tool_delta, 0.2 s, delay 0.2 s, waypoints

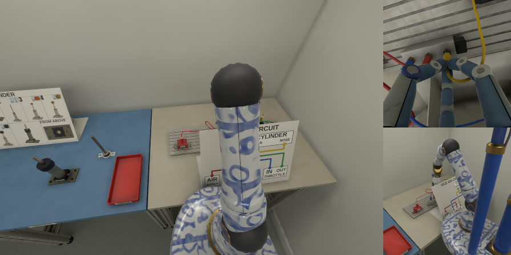R 167 621 497, 1 100 1, 81 0 -59, 3, tips 0 -9 147, 9 5 147, -9 5 147. Base. Head -8 50. Camera 736, 0 77 64, 100 0 0

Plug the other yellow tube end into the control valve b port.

R500500506500500500497t500501500i497499499m505497498 B500500500 E500500
